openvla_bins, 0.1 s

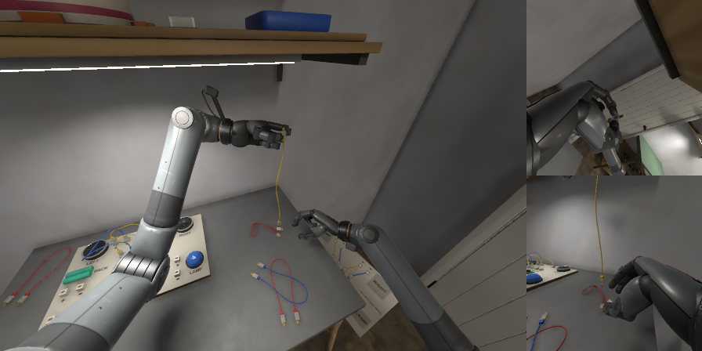R 129 193 629, -73 52 44, -36 -84 41, 28, tips 17 25 124, 26 69 125, 6 70 125, -13 40 66. L 54 -90 415, 77 37 -51, -62 24 -75, 1, tips 18 -32 107, 25 -56 109, 6 -44 65, -13 -42 58. Base. Head 0 36. Camera 1472, 0 -81 -59

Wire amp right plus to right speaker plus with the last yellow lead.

127 127 129 124 133 129 76 128 128 128 128 128 128 128 128 128 128 128 128 128 128 128 128 128 128 0 128 128 128 128 128 128 128 128 128 128 128 128 128 128 128 128 128
